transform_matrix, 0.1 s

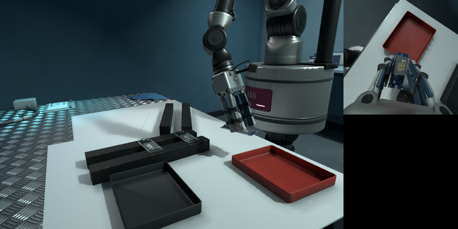R 405 188 116, -13 38 -92, 94 33 0, 44. Camera 854 680 340, -39 -87 -29, -91 42 -4
matrix: -0.301 0.944 -0.134 0.405 0.866 0.330 0.375 0.188 0.398 -0.003 -0.917 0.116; gripper: 0.044

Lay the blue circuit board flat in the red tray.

matrix: -0.187 0.979 -0.082 0.398 0.895 0.204 0.397 0.243 0.406 0.001 -0.914 0.116; gripper: 0.038
